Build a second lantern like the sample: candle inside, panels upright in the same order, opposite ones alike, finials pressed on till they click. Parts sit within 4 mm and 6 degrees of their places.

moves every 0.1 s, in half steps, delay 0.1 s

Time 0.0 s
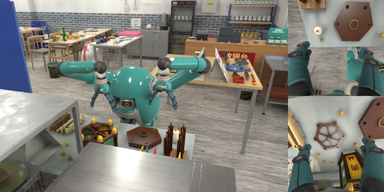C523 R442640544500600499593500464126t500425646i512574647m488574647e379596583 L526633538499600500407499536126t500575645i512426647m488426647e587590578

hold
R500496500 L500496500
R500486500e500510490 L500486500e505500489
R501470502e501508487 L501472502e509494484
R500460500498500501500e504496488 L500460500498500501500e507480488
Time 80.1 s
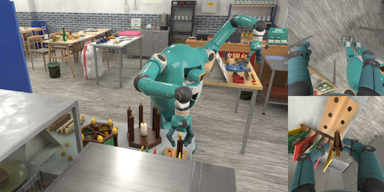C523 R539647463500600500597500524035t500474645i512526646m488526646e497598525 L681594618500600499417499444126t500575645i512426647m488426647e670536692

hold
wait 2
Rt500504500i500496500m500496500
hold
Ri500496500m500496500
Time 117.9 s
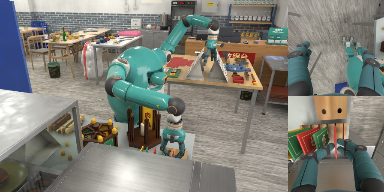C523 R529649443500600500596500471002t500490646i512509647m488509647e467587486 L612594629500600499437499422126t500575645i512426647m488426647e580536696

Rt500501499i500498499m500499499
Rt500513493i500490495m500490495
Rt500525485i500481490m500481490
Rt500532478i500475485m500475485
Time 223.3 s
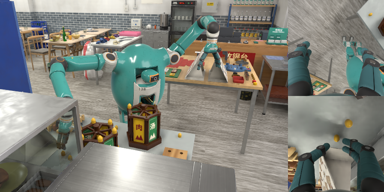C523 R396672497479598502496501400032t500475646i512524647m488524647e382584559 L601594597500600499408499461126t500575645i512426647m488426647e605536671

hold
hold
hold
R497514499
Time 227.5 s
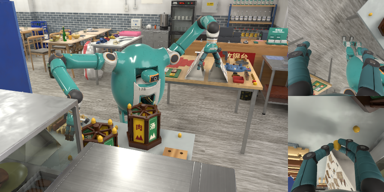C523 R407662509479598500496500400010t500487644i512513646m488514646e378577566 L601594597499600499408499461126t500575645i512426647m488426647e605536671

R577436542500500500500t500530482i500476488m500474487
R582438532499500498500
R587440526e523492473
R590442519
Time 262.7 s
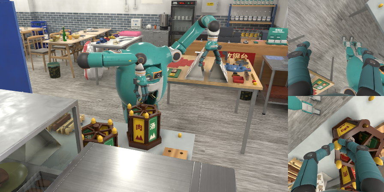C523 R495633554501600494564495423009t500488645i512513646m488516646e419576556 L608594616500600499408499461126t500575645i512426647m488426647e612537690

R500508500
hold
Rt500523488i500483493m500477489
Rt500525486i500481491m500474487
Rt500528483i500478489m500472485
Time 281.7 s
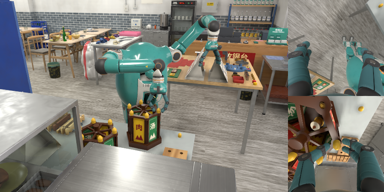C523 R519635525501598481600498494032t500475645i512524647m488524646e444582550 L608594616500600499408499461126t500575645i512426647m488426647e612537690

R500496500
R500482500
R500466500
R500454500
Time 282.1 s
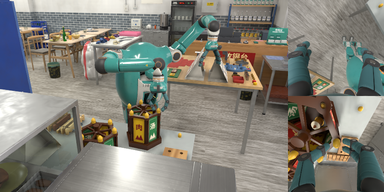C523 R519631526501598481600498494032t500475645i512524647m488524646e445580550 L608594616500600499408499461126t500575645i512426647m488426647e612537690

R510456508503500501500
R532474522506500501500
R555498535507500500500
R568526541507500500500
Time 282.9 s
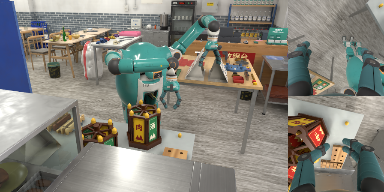C523 R539639537500600491600499493032t500475645i512524647m488524646e465585551 L608594616500600499408499461126t500575645i512426647m488426647e612537690

R545594513507500500500
R543596510504500499500
R539590508504500499500
R533582506504500499500
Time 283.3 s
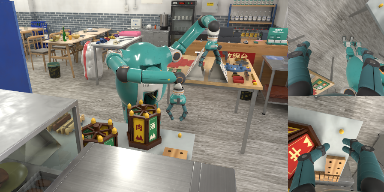C523 R549659539500600496600500493032t500475645i512524647m488524646e475597554 L608594616500600499408499461126t500575645i512426647m488426647e612537690

R525570505504500499500
R515550504504500499500
R508532502504500499500
hold
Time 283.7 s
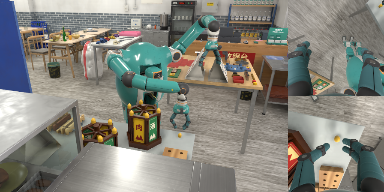C523 R553671540500600500600500493032t500475645i512524647m488524646e480604557 L608594616500600499408499461126t500575645i512426647m488426647e612537690

hold
hold
hold
R498514497e500500500
R499528496
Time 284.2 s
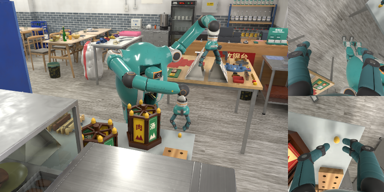C523 R553672540500600500600500493032t500475645i512524647m488524646e480604557 L608594616499600499408499461126t500575645i512426647m488426647e612537690

R501534497
R502536499
R502534499
R500528500
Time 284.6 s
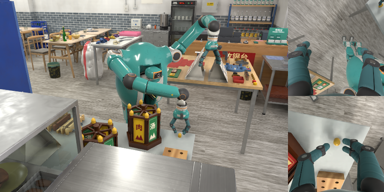C523 R553679539500600500600500493032t500475645i512524647m488524646e482608558 L608594616500600499408499461126t500575645i512426647m488426647e612537690

R497516499
hold
hold
Rt500503500i500495500m500496500
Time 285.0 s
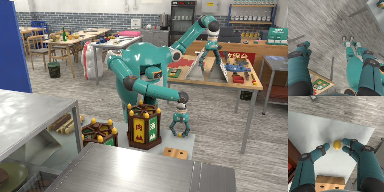C523 R553682539500600500600500493032t500475645i512524647m488524646e482609558 L608594616500600499408499461126t500575645i512426647m488426647e612537690

Rt500504500m500495500
Ri500495500
Rt500504501i500495500m500495500
Rt500504501i500495500m500495500
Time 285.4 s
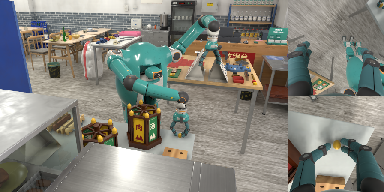C523 R553682539500600500600500493023t500479645i512519647m488519646e482609558 L608594616499600499408499461126t500575645i512426647m488426647e612537690

Rt500504500i500495500m500495500
Rt500506500i500494500m500495500
Rt500506500i500494500m500495500
Rt500501500i500499500m500495500
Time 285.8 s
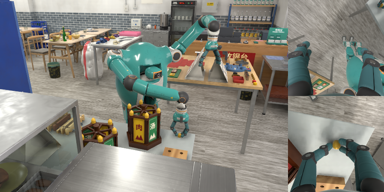C523 R553682539500600500600500493014t500484646i512514647m488515647e482609558 L608594616499600499408499461126t500575645i512426647m488426647e612537690

Rt500512495i500490496m500491497
Rt500524486i500481490m500482491
Rt500534479i500474486m500475486
R500498500t500532481
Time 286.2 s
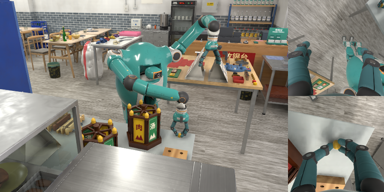C523 R553682539500600500600500493009t500486644i512512646m488513646e482609558 L608594616499600500408499461126t500575645i512426647m488426647e612537690

R500490500i500474487m500475487
R500482500
R500476500
R500476500
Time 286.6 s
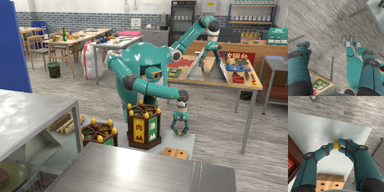C523 R553679539500600500600500493009t500486644i512512646m488513646e481608558 L608594616500600499408499461126t500575645i512426647m488426647e612537690

R500476500
R503480501
R502488499
hold
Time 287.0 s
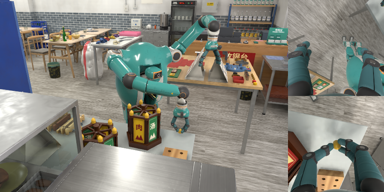C523 R553674539500600500600500493009t500486644i512512646m488513646e481606557 L608594616499600499408499461126t500575645i512426647m488426647e612537690

hold
hold
R498498501500506500500
R497496502499512498500
R491486501499520498500
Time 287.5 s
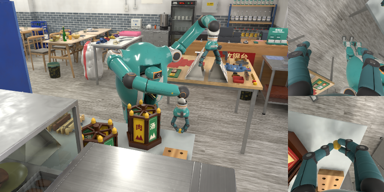C523 R553674539500600500599500490009t500486644i512512646m488513646e480605557 L608594616499600499408499461126t500575645i512426647m488426647e612537690

R482470502499528498500
R470448506499532498500e459466479
R460428508499534498500
R453416510499532498500
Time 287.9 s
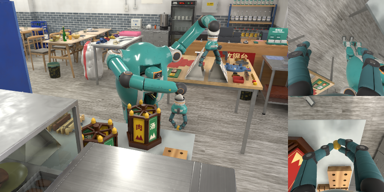C523 R548666540502600498595498469009t500486644i512512646m488513646e472599553 L608594616499600499408499461126t500575645i512426647m488426647e612537690

R449410510499530498500
R446410510499528498500
R446408510499528498500
R447412511500532500500e449448496
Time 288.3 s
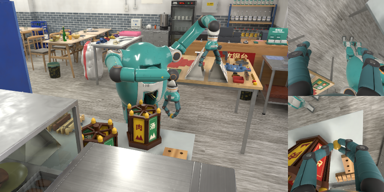C523 R537646542503600496586495449009t500486644i512512646m488513646e458589550 L608594616499600499408499461126t500575645i512426647m488426647e612537690

R447416511500534500500e451448499
R452430511499534498500
R455444509499536498500
R463460506500536500500
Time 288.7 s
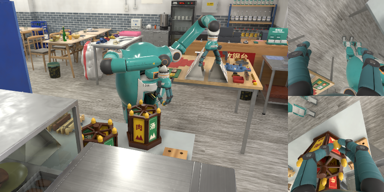C523 R525629545504600494570493429009t500486644i512512646m488513646e448580550 L608594616499600500408499461126t500575645i512426647m488426647e612537690

R467472505499534498500
R467488508499530498500
R464500507498524501500
R475512505500516500500
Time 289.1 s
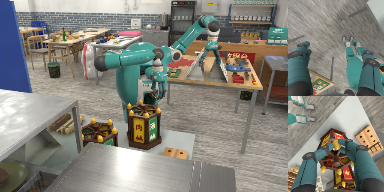C523 R518624547503600492550491414009t500486644i512512646m488513646e441578551 L608594616499600499408499461126t500575645i512426647m488426647e612537690

R488518501500510500500
R497512499500506500500t500530483m500474486
hold
hold
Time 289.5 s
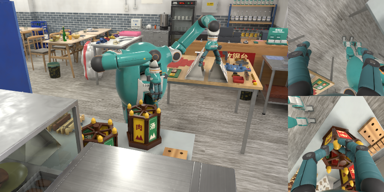C523 R515627547503600492544491411009t500486644i512512646m488513646e439579551 L608594616499600499408499461126t500575645i512426647m488426647e612537690

hold
R500504500
R500508500
R501512502
R501512502
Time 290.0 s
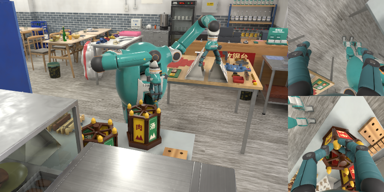C523 R515628547503600492544491411009t500486644i512512646m488513646e439580551 L608594616499600499408499461126t500575645i512426647m488426647e612537690

R500510500
R499510498
R500512500
R500512500
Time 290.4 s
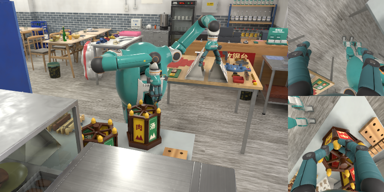C523 R515630547503600492544491411009t500486644i512512646m488513646e439581550 L608594616500600499408499461126t500575645i512426647m488426647e612537690

R500510500
R500512500
R500512500
R500512500
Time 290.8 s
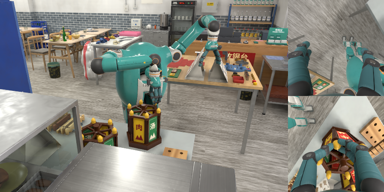C523 R515633547503600492544491411009t500486644i512512646m488513646e439582550 L608594616500600499408499461126t500575645i512426647m488426647e612537690

R500510500
R500510500
R500500500
hold
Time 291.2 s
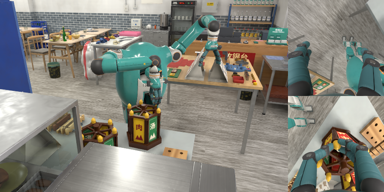C523 R515634547503600492544491411009t500486644i512512646m488512646e439583550 L608594616499600499408499461126t500575645i512426647m488426647e612537690

hold
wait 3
R500506500
R500512500
R500516500
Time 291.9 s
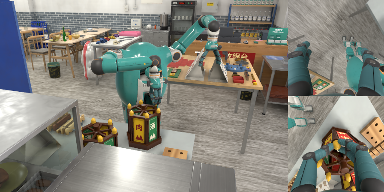C523 R515634547503600491544491411009t500486644i512512646m488512646e439583550 L608594616500600499408499461126t500575645i512426647m488426647e612537690

R498520501
R497522499
R499522498
Rt500530482m500476488
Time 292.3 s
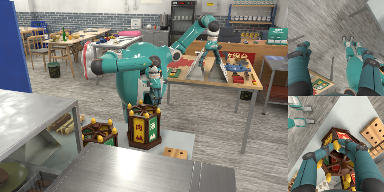C523 R515635547504600491544490411009t500487644i512512646m488512646e439583550 L608594616499600500408499461126t500575645i512426647m488426647e612536690

R498520501
R498512501
R497506499
R497500499
R498496501
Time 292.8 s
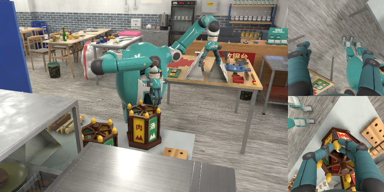C523 R515635547503600491544491411009t500487644i512512646m488513646e439583550 L608594616499600500408499461126t500575645i512426647m488426647e612537690

R500494500
hold
hold
hold
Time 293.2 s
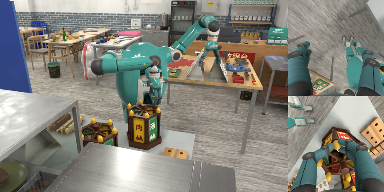C523 R515634547503600491544491411009t500487644i512512646m488513646e439583550 L608594616500600499408499461126t500575645i512426647m488426647e612537690

hold
R500504500
R500506500
R501506502
R501506502
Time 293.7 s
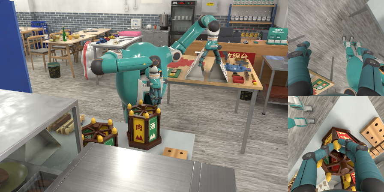C523 R515634547503600491544491411009t500487644i512512646m488513646e439583550 L608594616500600499408499461126t500575645i512426647m488426647e612537690

R498506501
hold
hold
hold
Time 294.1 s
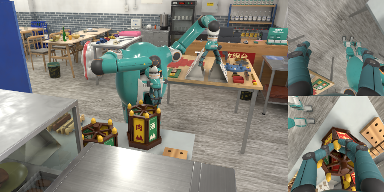C523 R515634547503600491544491411009t500487644i512512646m488513646e439583550 L608594616499600500408499461126t500575645i512426647m488426647e612537690

R500500500500500500500
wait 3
Rt500519491i500484493m500485494
Rt500503499i500497499m500497499
Rt500499500i500501500m500501500
Rt500498500i500502500m500502500
Rt500497500i500503500m500503500
Rt500494500i500508500m500506500
Rt500485500i500517500m500515500
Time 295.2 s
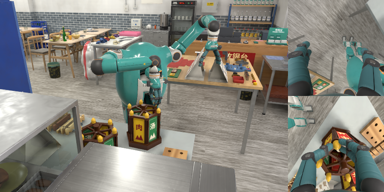C523 R515634547503600491544491411016t500483645i512515647m488516646e439583550 L608594616499600499408499461126t500575645i512426647m488426647e612537690

Rt500488501i500514500
Ri500508500m500509500
Rm500503500
R500496500
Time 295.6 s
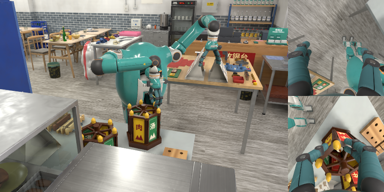C523 R515634547503600491544491411042t500471646i512529647m488529647e439583550 L608594616500600499408499461126t500575645i512426647m488426647e612537690

R500484500
R500470500
R500458500
R491450504503500501500
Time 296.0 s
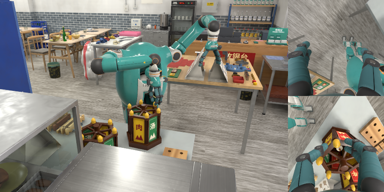C523 R515630547503600491544491411042t500470646i512529647m488529647e439580551 L608594616500600499408499461126t500575645i512426647m488426647e612537690

R472448512504500502500
R451450521504500502500
R434454530507500503500
R423456535507500503500
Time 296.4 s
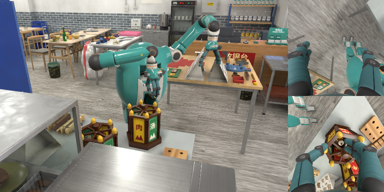C523 R508619551502600494544493410042t500470646i512529647m488529647e431575553 L608594616499600499408499461126t500575645i512426647m488426647e612537690

R419458538507500503500
R423462535
R432466532504500502500
R443474526504500502500
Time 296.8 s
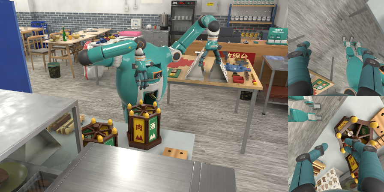C523 R491610559501600497544497410042t500470646i512529647m488529647e416571559 L608594616499600499408499461126t500575645i512426647m488426647e612537690

R462482519504500502500
R476488511504500502500
hold
hold
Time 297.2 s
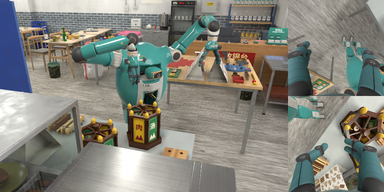C523 R483606563500600499544499410042t500470646i512529647m488529647e411569562 L608594616499600499408499461126t500575645i512426647m488426647e612537690

R500500500
hold
hold
hold
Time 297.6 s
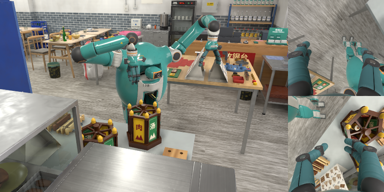C523 R483606563500600500544500410042t500470646i512529647m488529647e411569562 L608594616499600499408499461126t500575645i512426647m488426647e612537690

hold
hold
hold
hold
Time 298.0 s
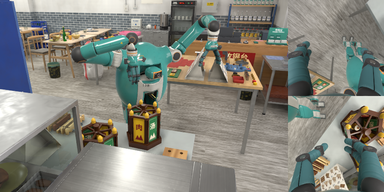C523 R483606563500600500544500410042t500470646i512529647m488529647e411569562 L608594616500600499408499461126t500575645i512426647m488426647e612537690

hold
hold
hold
hold
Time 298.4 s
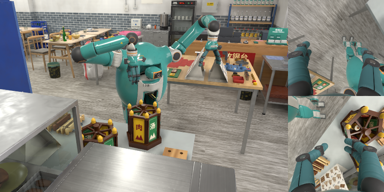C523 R483606563500600500544500410042t500470646i512529647m488529647e411569562 L608594616500600499408499461126t500575645i512426647m488426647e612537690

done
